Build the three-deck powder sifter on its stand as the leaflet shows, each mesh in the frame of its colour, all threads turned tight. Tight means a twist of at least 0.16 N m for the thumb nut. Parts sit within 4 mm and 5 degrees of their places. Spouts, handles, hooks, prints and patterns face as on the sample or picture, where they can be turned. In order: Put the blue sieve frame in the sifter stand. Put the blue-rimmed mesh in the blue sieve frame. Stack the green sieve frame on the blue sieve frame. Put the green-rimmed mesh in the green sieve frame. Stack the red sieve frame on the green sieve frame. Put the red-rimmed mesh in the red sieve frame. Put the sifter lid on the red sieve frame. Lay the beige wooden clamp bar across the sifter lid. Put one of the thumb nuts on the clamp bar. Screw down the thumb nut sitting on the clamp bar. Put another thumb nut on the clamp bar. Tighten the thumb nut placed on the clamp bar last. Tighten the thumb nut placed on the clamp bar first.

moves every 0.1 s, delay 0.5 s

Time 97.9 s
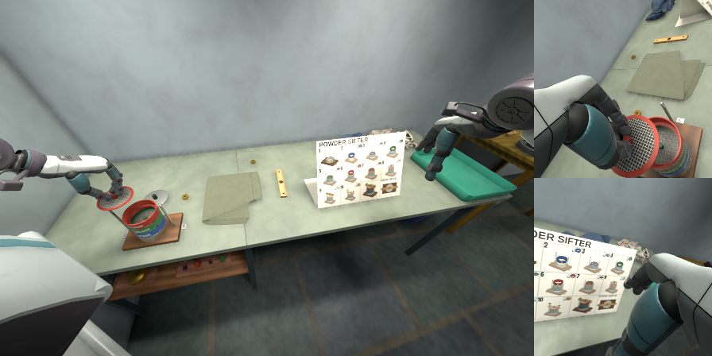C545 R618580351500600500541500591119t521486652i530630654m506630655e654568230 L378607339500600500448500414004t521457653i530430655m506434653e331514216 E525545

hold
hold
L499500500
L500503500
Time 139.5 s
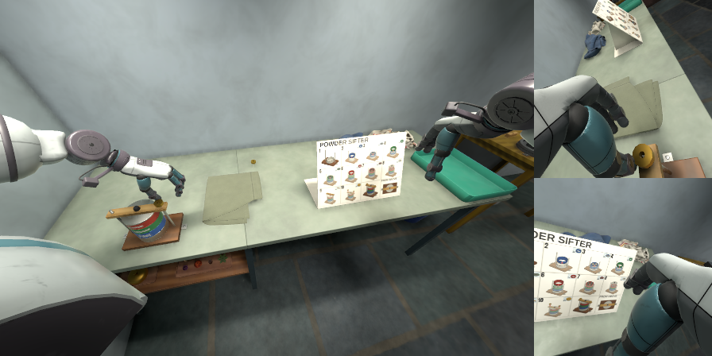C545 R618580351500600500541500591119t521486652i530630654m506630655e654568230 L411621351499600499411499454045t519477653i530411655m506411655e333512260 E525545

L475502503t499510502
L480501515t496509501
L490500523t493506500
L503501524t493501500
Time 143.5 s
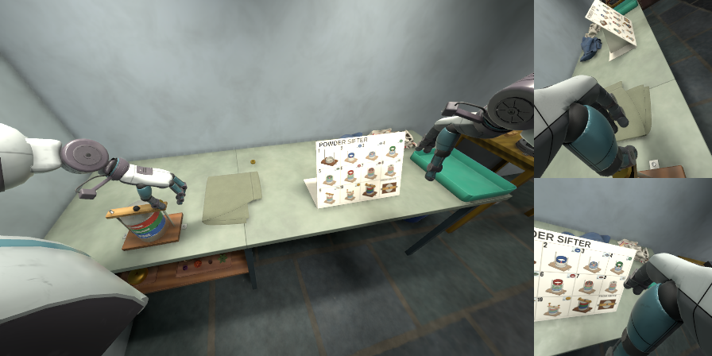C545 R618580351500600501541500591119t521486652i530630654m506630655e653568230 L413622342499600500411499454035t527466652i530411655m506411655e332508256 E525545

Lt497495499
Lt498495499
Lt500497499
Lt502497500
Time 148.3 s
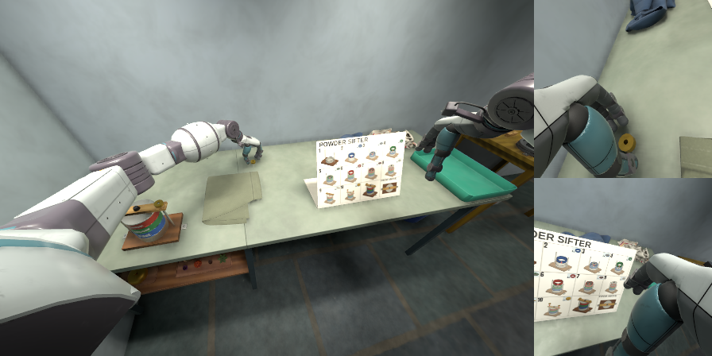C545 R618580351500600500541500591119t521486652i530630654m506630655e654568230 L478659448500600499426499433048t522476653i530408655m506408655e400585338 E525545

hold
L499501500i499500500
L499502500
L500500500
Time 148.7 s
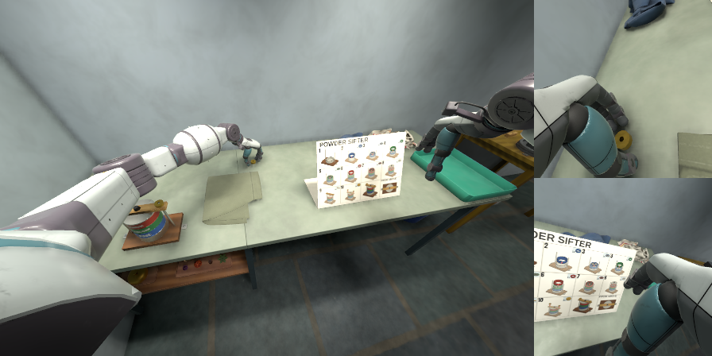C545 R618580351500600501541500591119t521486652i530630654m506630655e654568230 L478662448500600499426500433048t522476653i530408655m506408655e401586338 E525545

hold
hold
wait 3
Li501501500m500501500
Lt500496500i501504500m500504500
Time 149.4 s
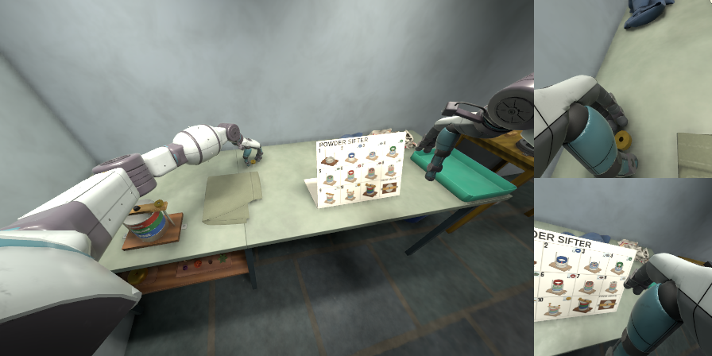C545 R618580351500600500541500591119t521486652i530630654m506630655e654568230 L478662448500600499426499433048t522476653i529408655m506408655e401586337 E525545

L500501500t500495500i500506500m500505500
Lm500505500
Lt499496500i500506500m500505500
Lt499497500i500506500m500505500
Lt500496500i500506500m500505500
Lt500496500i500506500m500505500
Lt500496500i500507500m500505500
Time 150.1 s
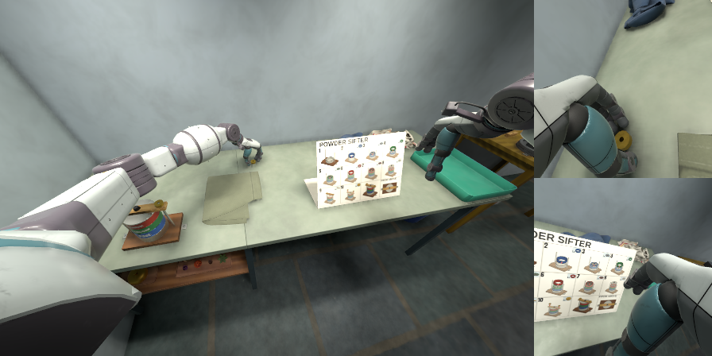C545 R618580351500600500541500591119t521486652i530630654m506630655e654568230 L478662448500600499426500433040t522473653i530412655m506412655e401586337 E525545

Lt500496500i500507499m500505500
Lt500496500i500508499m500505500
Lt500499500i500507499m500505500
Lt500498499i500502499m500501499
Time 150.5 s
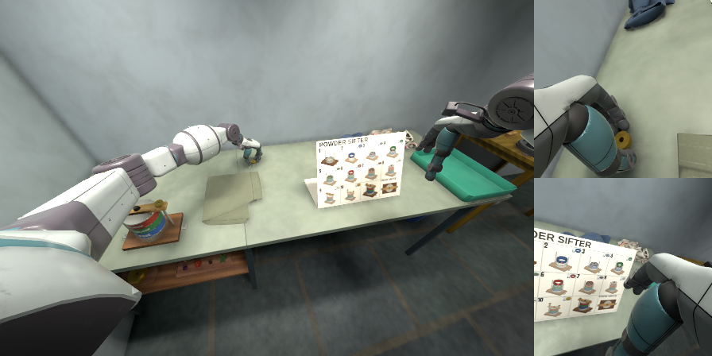C545 R618580351500600500541500591119t521486652i530630654m506630655e654568230 L478661448500600499426500433031t521469653i530418655m506418655e401586337 E525545

Lt500493498i500503498m500501498
Lt501487497i500505498m500502498
L500495500500499500500i500506498
L500486500
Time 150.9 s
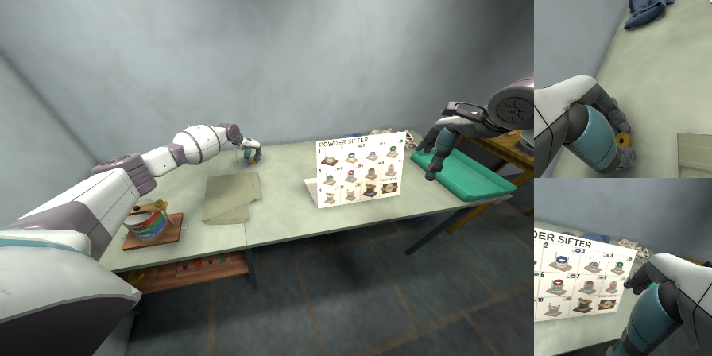C545 R618580351500600500541500591119t521486652i530630654m506630655e654568230 L478661448500600499426500433022t522466653i530424655m506423655e401586337 E525545

L496472497501498500500i499507498m500504499
L490460491501496500500
L480459481500494500500
L469468470499493500500
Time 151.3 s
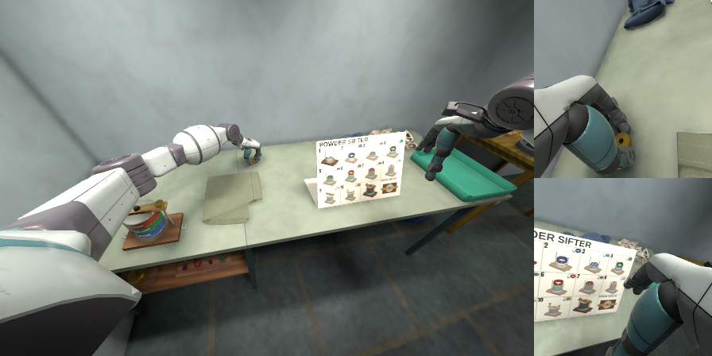C545 R618580351500600500541500591119t521486652i530630654m506630655e654568230 L478662448500600499426499433020t522465653i530425654m506423654e401586337 E525545

L461480462499492500500e445478473
L458486459499492500500
L457487459500492499500
L457488459499493499500
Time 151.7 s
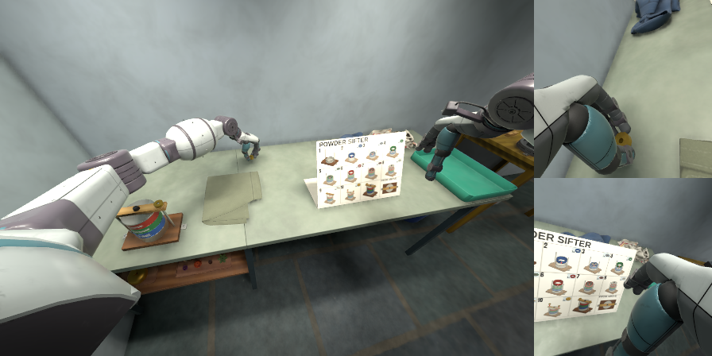C545 R618580351500600500541500591119t521486652i530630654m506630655e654568230 L476650445499600500429500429019t522464653i530425654m505423654e395582336 E525545

L457488459499492500500
L458488459499492500500
L458488459499492500500
L458488459499493500500
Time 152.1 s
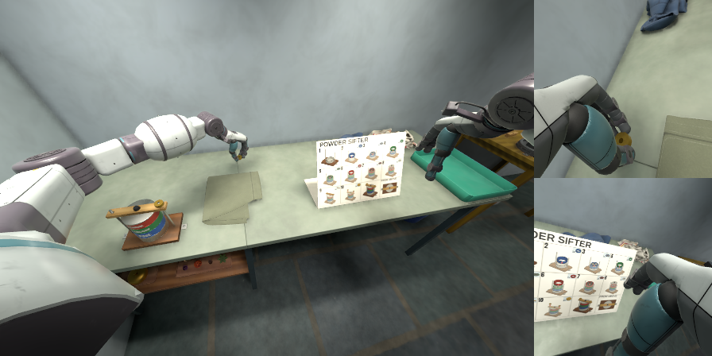C545 R618580351500600501541500591119t521486652i530630654m506630655e654568230 L461641430499600500437500422019t522464653i530425654m505423654e374574326 E525545

L457488459499492500500
L457488459499492500500
L458487460499492500500
L458488460499493500500
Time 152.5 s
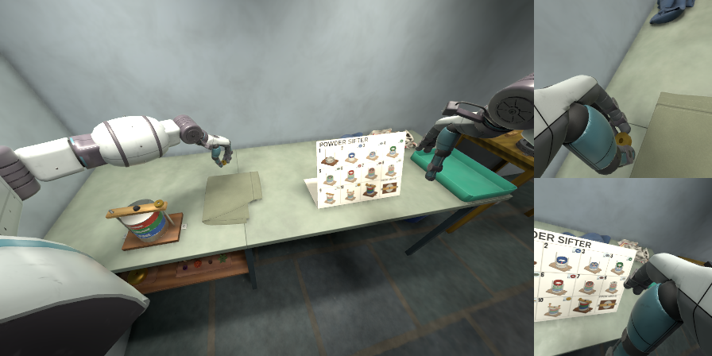C545 R618580351500600501541500591119t521486652i530630654m506630655e654568230 L444636414499600501447500415019t522464653i530425654m505423654e355562311 E525545

L458488459499492500500e485450460
L458487459499492500500e487452457
L458487460499492499500
L458488460499492500500
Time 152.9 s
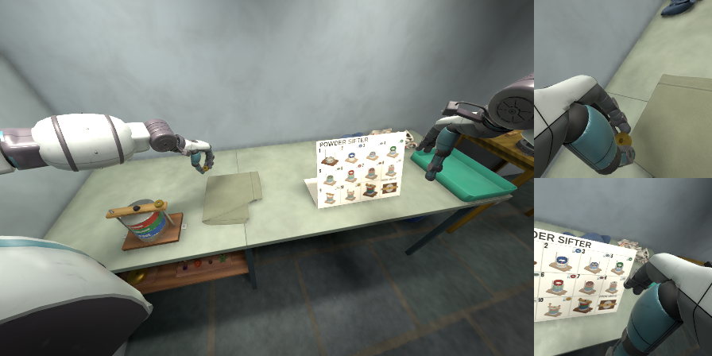C545 R618580351500600501541500591119t521486652i530630654m506630655e654568230 L427631397499600501456500410019t522464653i530425654m505423654e342544296 E525545

L458489459499492500500
L459488459499493500500
L458487460499493500500e502464453
L458487460499492500500e503468452
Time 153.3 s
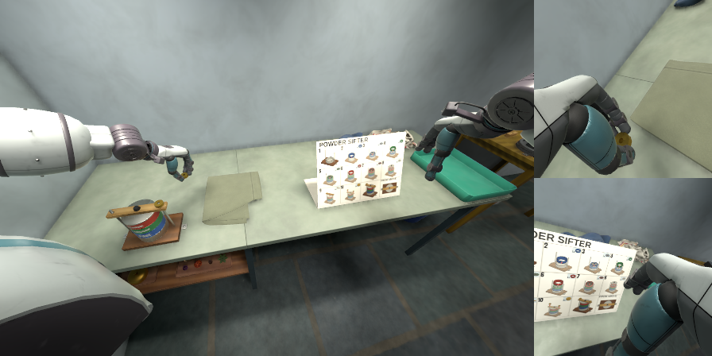C545 R618580351500600500541500591119t521486652i530630654m506630655e654568230 L410626381499600501466500406019t522464653i530425654m505423654e336523279 E525545

L458488460500492500500t499490497e506469452
L458487459500492500500e510467454
L459489460499492500500e512469457
L461488462499493500500e514470461
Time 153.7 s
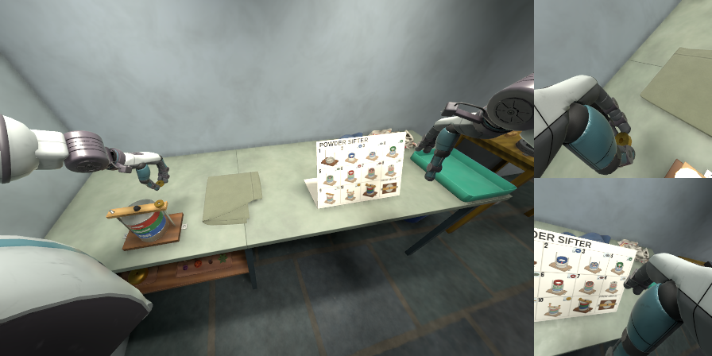C545 R618580351500600500541500591119t521486652i530630654m506630655e654568230 L393621364500600500477500403019t522464653i530425654m505423654e334505261 E525545

L468491469499494501500e514475470
L476494478499495501500e511481481
L487497488
hold
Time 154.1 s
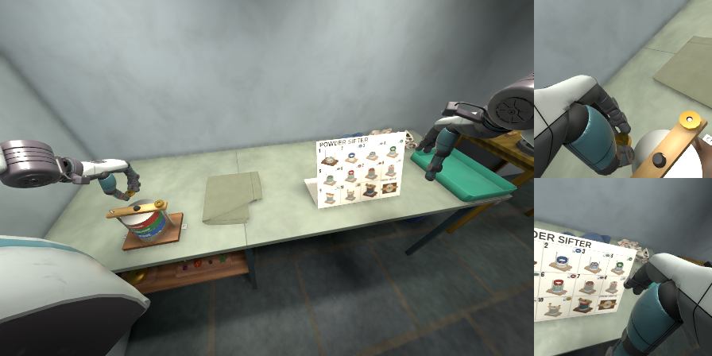C545 R618580351500600500541500591119t521486652i530630654m506630655e654568230 L376615348500600501488501401019t521464653i530425654m505423654e336492241 E525545

L499501499500500500500
hold
L500500500
L501500500t502490498m501505498
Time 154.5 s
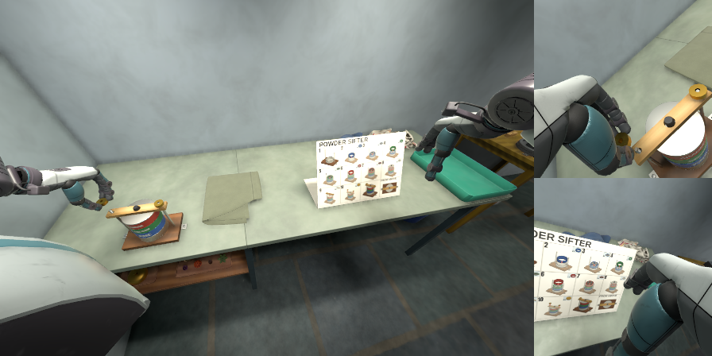C545 R618580351500600501541500591119t521486652i530630654m506630655e654568230 L364612336500600500496500400019t520464652i530425654m505423654e341483228 E525545

L506503499
L510507498
L509512499
L504514499
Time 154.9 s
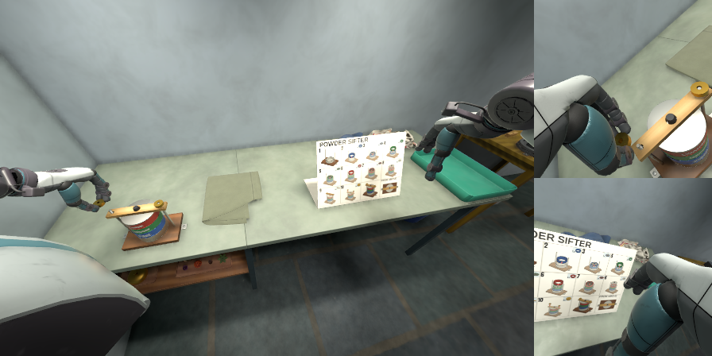C545 R618580351500600500541500591119t521486652i530630654m506630655e654568230 L364612335500600500496500400019t520464652i530425654m505423654e342482226 E525545

L501510500
hold
hold
hold
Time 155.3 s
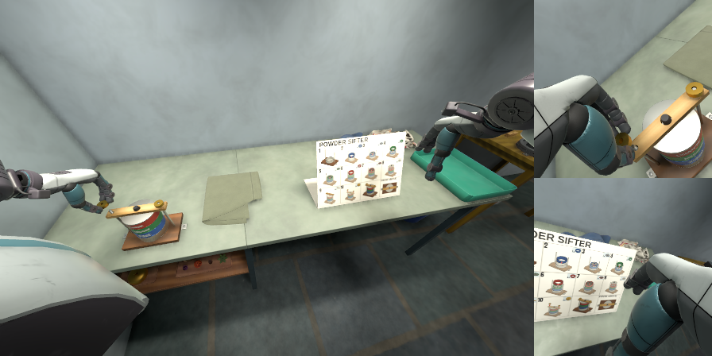C545 R618580351500600500541500591119t521486652i530630654m506630655e654568230 L366614335500600500496500400019t521465653i530425654m506424654e340485225 E525545

hold
hold
L499501500
L499502500
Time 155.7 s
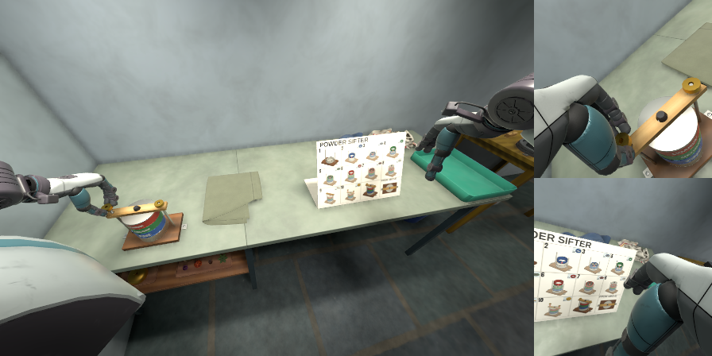C545 R618580351500600500541500591119t521486652i530630654m506630655e654568230 L367617335500600500496500400019t521465653i530425654m506424654e338491225 E525545

L499503500
L500504500
L500505500
L500505500
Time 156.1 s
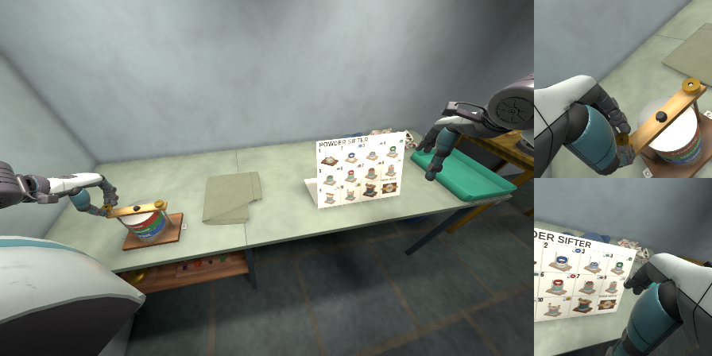C545 R618580351500600500541500591119t521486652i530630654m506630655e654568230 L367617335500600500496500400019t521465653i530425654m506424654e338491225 E525545

L500505500
L500505500
L500504500
L500502499
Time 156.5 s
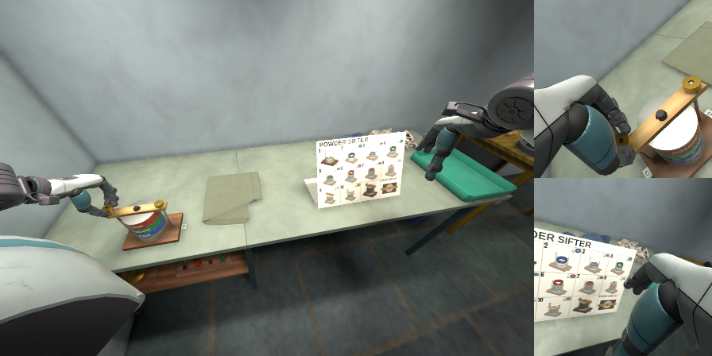C545 R618580351500600500541500591119t521486652i530630654m506630655e654568230 L367618335500600500496500400019t521465653i530425654m506424654e337492225 E525545

L500501499
hold
hold
Lt500493498i500505499m500503499
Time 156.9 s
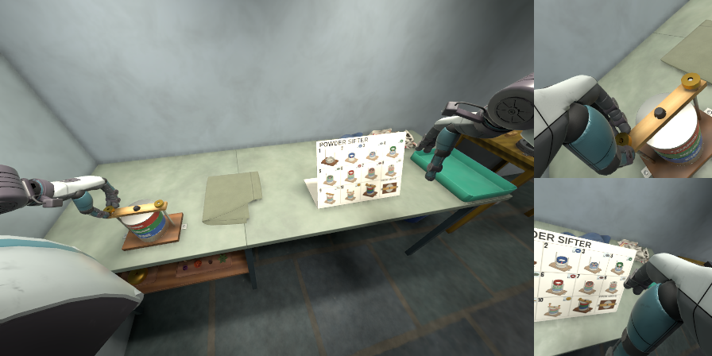C545 R618580351500600500541500591119t521486652i530630654m506630655e654568230 L367621335500600500496500400019t522464653i530425654m506424654e336494225 E525545

L500500499t500498500i500501500m500501500
Lt500501500i500499500m500499500
hold
Lt500501500m500499500
L500500500t500501500i500499500
Lt500504500i500497500m500497500
Lt500507500i500490499m500491499
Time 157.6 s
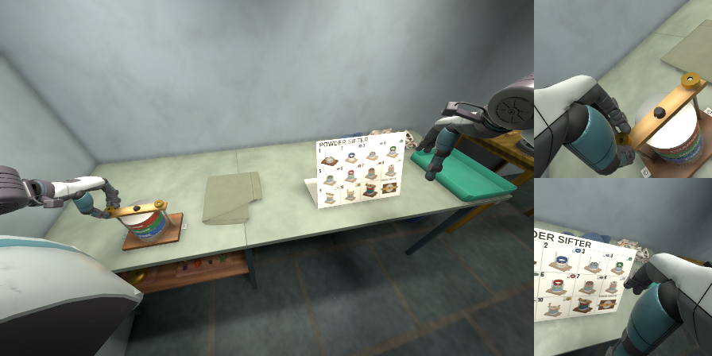C545 R618580351500600500541500591119t521486652i530630654m506630655e654568230 L367621335500600500496500400020t522464653i530425655m505423654e336495225 E525545

Lt500508500i500486499m501487499
L495500506t500505500i500490500m500492500
L485500515t500502500i500496500
L483501523i500500501
L489501527
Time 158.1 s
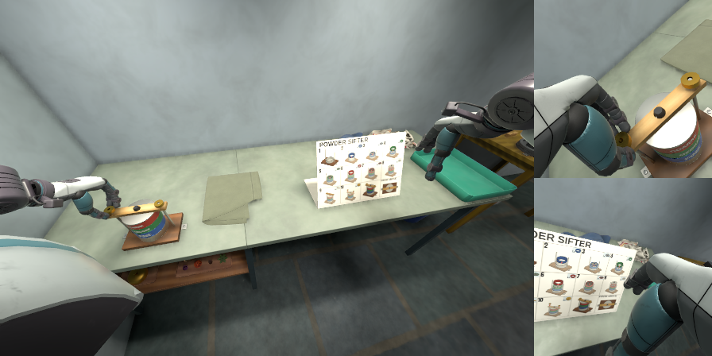C545 R618580351500600500541500591119t521486652i530630654m506630655e654568230 L367621335500600500496500400026t521468653i530421655m505420655e336494225 E525545

L503501524t501497500
L514499519t502494500i500501500
L523499509t505494500
L526499497
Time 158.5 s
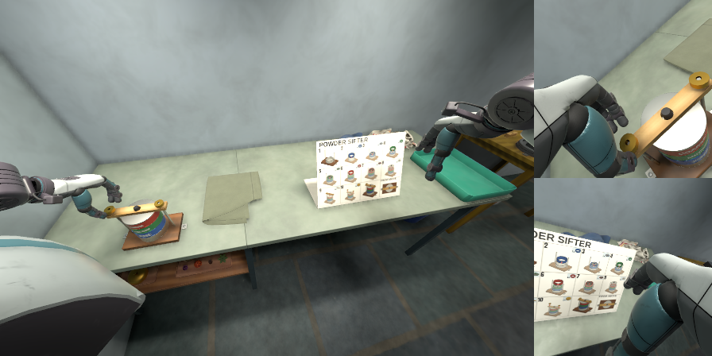C545 R618580351500600501541500591119t521486652i530630654m506630655e654568230 L363621338500600500496500400044t521475653i530410654m505410654e336493228 E525545

L522500485t510501501
L511501476t508508502
L497501475t505510502
L485500480t500510502
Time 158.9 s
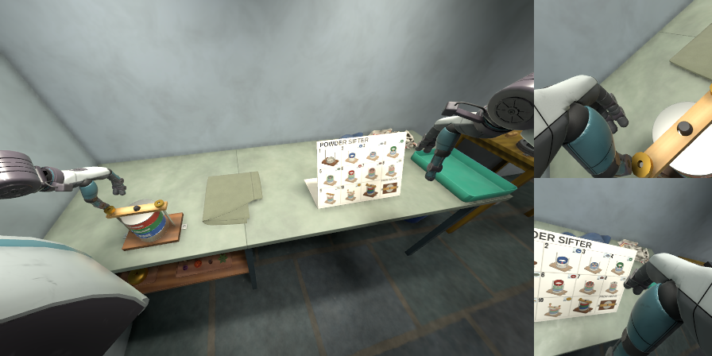C545 R618580351500600500541500591119t521486652i530630654m506630655e654568230 L364621347499600500496500400042t515473653i530411655m505410654e336493236 E525545

L479500491t498508501
L477501503t495505500
L482501515t495501499
L492501522t495498499
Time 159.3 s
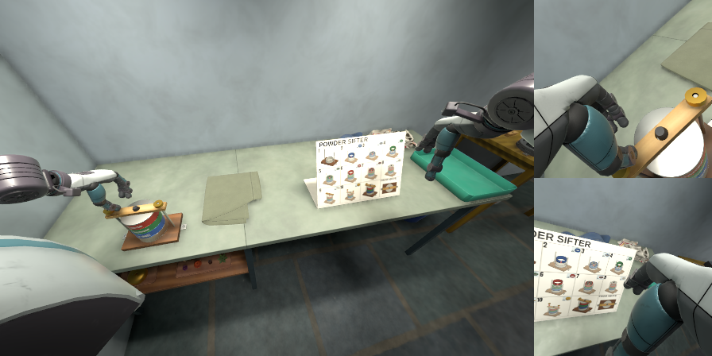C545 R618580351500600500541500591119t521486652i530630654m506630655e653568230 L370621341499600500496500400036t526467653i530411655m505410654e334497233 E525545

L504500522t496495499
L515500518t499492499
L522500509t503491500
L526500497t508492500
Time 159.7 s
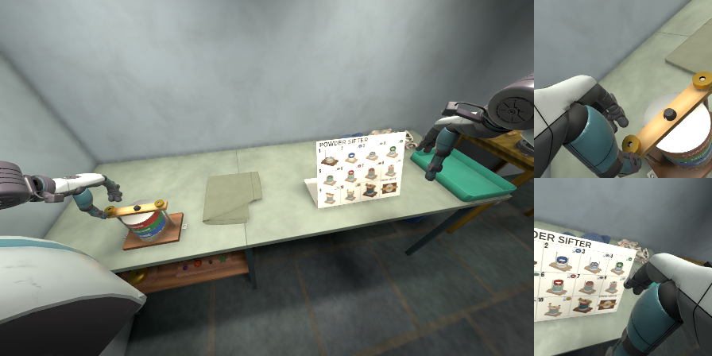C545 R618580351500600501541500591119t521486652i530630654m506630655e654568230 L363621339500600500496500400048t525479654i530411655m505410654e337493230 E525545

L522500485t512498501e495514483
L513500476t512506502e497509476
L498501475t508511503e501501476
L485501479t502512502e504492482
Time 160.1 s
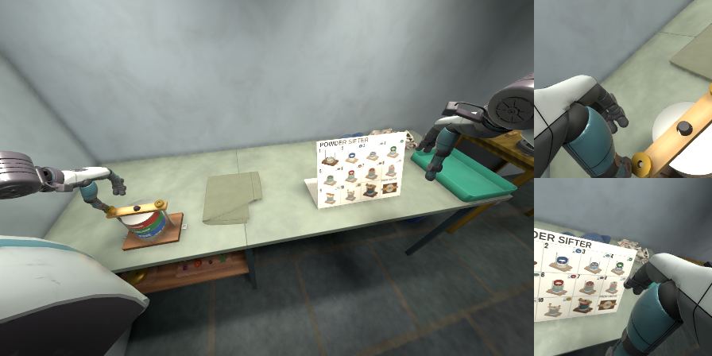C545 R618580351500600500541500591119t521486652i530630654m506630655e654568230 L364621347499600500496500400045t512476652i530411655m505410654e337492237 E525545

L478502490t498510501e505488494
L476501503t495507500e505487505
L483501515t494502500e503491516
L493501522t495499500e501496522
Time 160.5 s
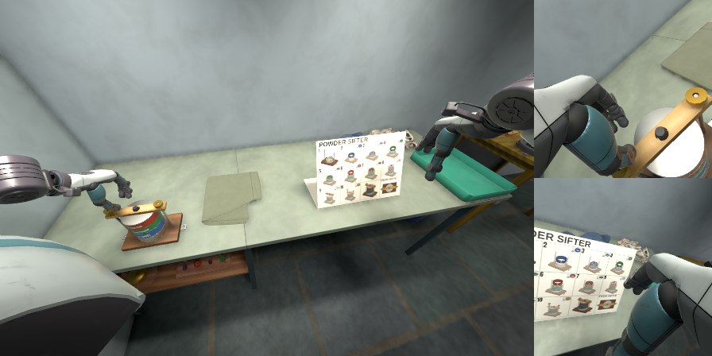C545 R618580351500600500541500591119t521486652i530630654m506630655e653568230 L370621341499600500496500400034t526466652i530411655m505410654e334496233 E525545

L505500522t497496500e498504519
L514499518t500493500e495511512
L522499508t504492500e493516502
L526499497t508492500e493516492
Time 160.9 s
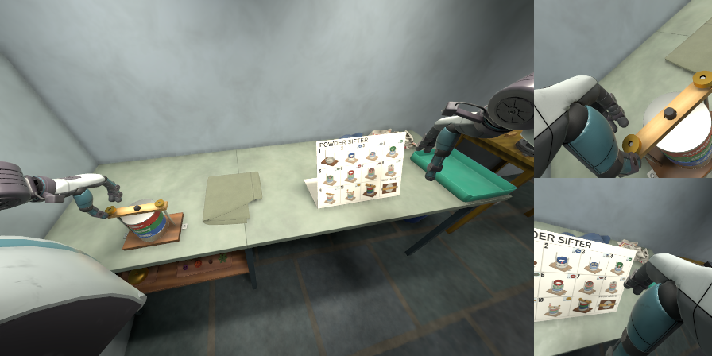C545 R618580351500600501541500591119t521486652i530630654m506630655e654568230 L363621339500600500496500400048t525479654i530411655m505410654e337493230 E525545

L523500485t512497500e495513484
L514501476t513505502e498507478
L499501474t509511502e501500476
L485501479t503512502e504493481
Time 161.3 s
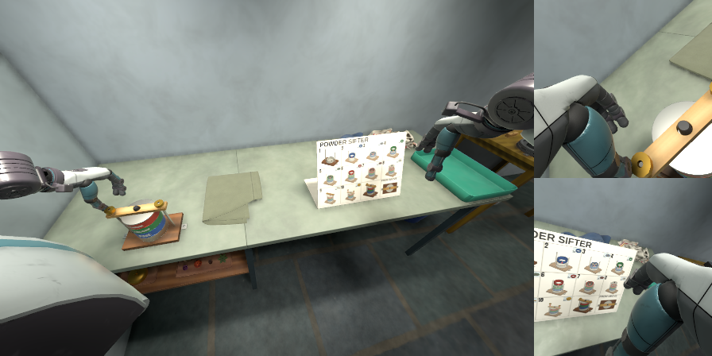C545 R618580351500600500541500591119t521486652i530630654m506630655e654568230 L364621347499600500496500400046t513477653i530411655m505410654e337492237 E525545

L478501491t499510501e505488493
L476501503t496507501e505487506
L483501505t494503500e504490507
L492501495t494499500e503494496
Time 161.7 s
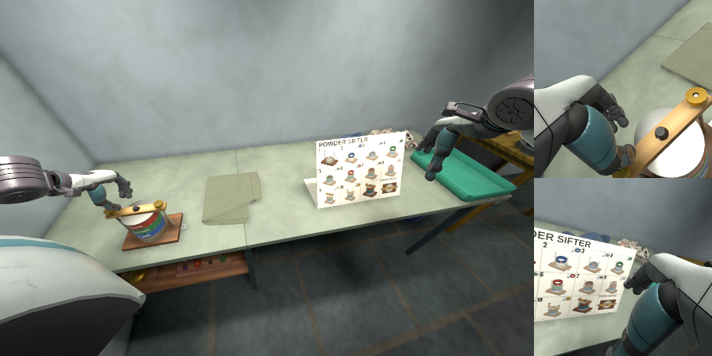C545 R618580351500600500541500591119t521486652i530630654m506630655e653568230 L370621341499600500496500400034t526465652i530411655m505410654e334496233 E525545

L504500486t495497499e501501486
L514499485t497496499e498507483
L515499490t499496499e497509488
L509500496t500497500e498505495
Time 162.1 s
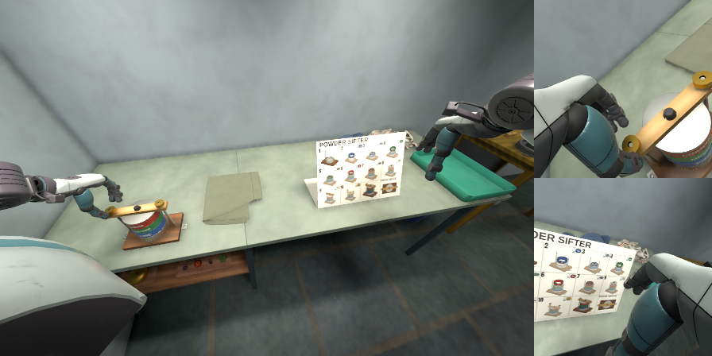C545 R618580351500600501541499591119t521486652i530630654m506630655e654568230 L363621339500600500496500400048t527479654i530411655m505410654e337493231 E525545

Le499501500
hold
hold
L491500511
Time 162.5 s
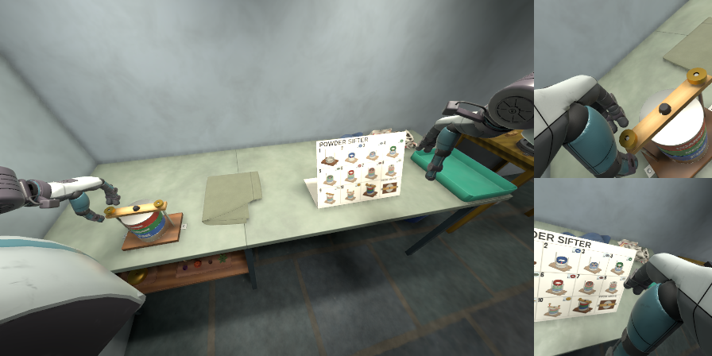C545 R618580351500600501541500591119t521486652i530630654m506630655e654568230 L365621335500600500496500400044t521476653i530411655m505410654e337492227 E525545

L483499521
L486500528
L496501527
L509501522t501496500
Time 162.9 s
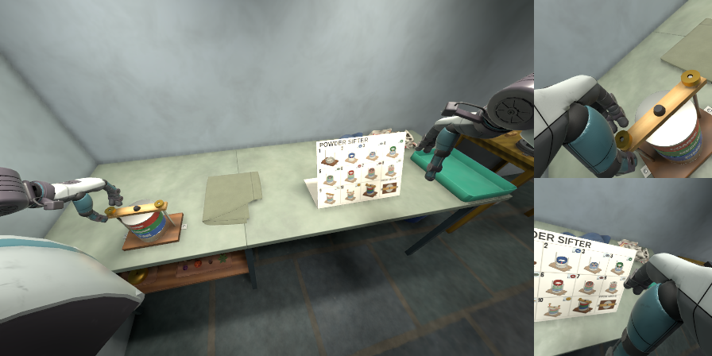C545 R618580351500600500541500591119t521486652i530630654m506630655e654568230 L366622334500600500496500400042t521474653i530411655m505410654e336494225 E525545

L519500514t504494500
L525499502t506495500
L525499490t509498500
L517500480t509505501
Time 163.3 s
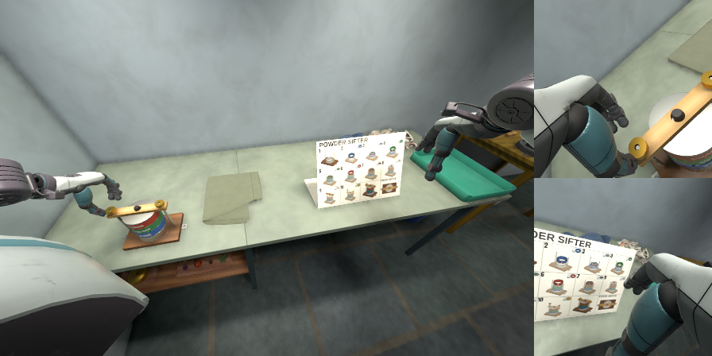C545 R618580351500600501541500591119t521486652i530630654m506630655e654568230 L362622342500600500496500400046t519478654i530411655m505410654e337491233 E525545

L505501475t506509501
L490500478t502510501
L480501484t499510501
L477501497t497507501
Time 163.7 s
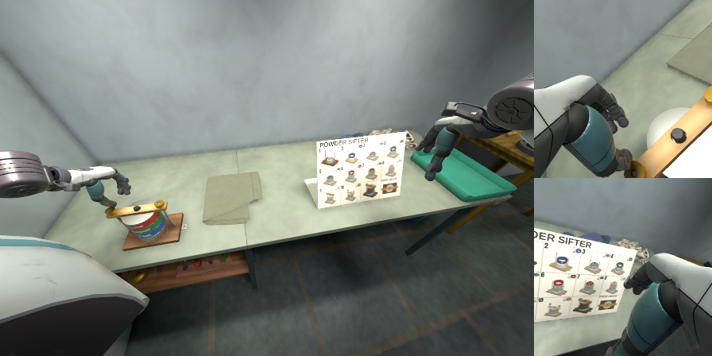C545 R619580351500600500541500591119t521486652i530630654m506630655e654568230 L368622347500600500495500400033t517465652i530411655m505410654e336494238 E525545

L478501509t495504501
L487501519t495500500
L497501523t495497500
L510500520t497494499
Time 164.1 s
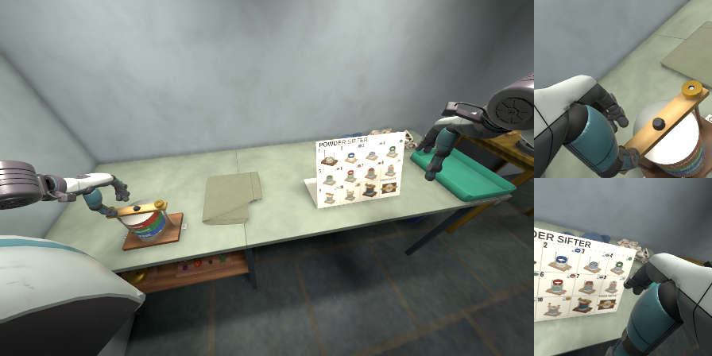C545 R618580351500600501541500591119t521486652i530630654m506630655e654568230 L368621339499600500496500400041t528472653i530411655m505410654e335495231 E525545

L519499514t501492500
L524499502t505492500
L526499491t510494500
L523500478t514500501
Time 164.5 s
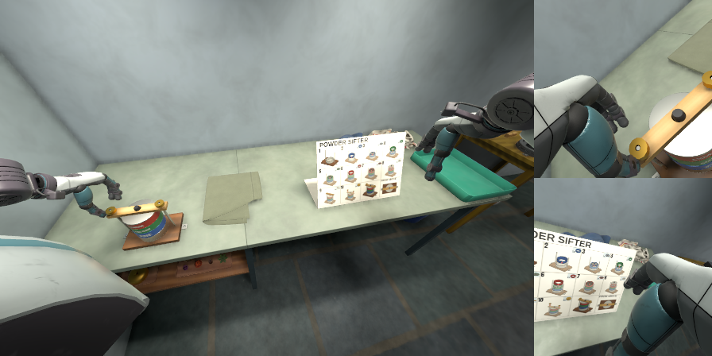C545 R618580351500600500541500591119t521486652i530630654m506630655e654568230 L361622342500600500496500400050t521482654i530411655m505410654e337491234 E525545

L515500469t512508502e498507470
L495500469t506511502e503498471
L480499476t500507501e507488478
L481500487t496503500e506488490
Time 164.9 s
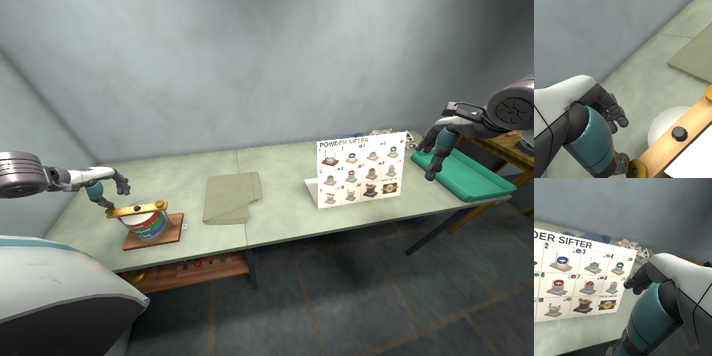C545 R619580351500600500541500591119t521486652i530630654m506630655e654568230 L367622347499600500495500400035t511466651i530411655m505410654e336493238 E525545

L492501496e503494498
Le500498501
hold
hold
